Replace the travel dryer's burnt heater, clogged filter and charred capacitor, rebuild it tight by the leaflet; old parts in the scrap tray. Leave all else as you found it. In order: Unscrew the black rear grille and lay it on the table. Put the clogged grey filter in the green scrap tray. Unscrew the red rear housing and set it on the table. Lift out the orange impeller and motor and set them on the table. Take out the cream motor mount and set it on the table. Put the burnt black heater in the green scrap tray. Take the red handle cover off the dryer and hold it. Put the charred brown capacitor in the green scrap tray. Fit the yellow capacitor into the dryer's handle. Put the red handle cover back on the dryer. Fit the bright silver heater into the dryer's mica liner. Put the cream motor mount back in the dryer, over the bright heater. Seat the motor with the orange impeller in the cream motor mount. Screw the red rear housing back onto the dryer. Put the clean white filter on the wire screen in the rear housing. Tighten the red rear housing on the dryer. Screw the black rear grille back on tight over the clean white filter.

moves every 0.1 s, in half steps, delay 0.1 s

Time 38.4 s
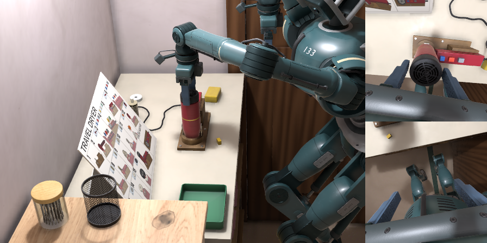C533 R557706667500600500508500600110e559645742 L492731641500600500524500597067e541672584

L500500500501612502500
L500500500498612501500
L500500500498596501481
L500500500500516500500e501498502
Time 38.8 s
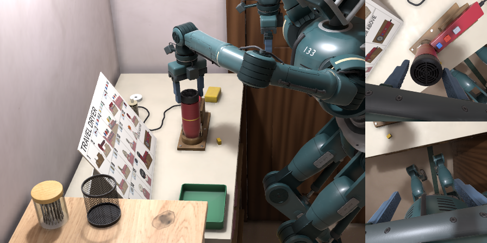C533 R557706667500600500508500600110e559645742 L492731641500600499593500537067e539677582

L500500500500434500500
L498500501500396500500
L498500501502386499500
L498500501502388499500
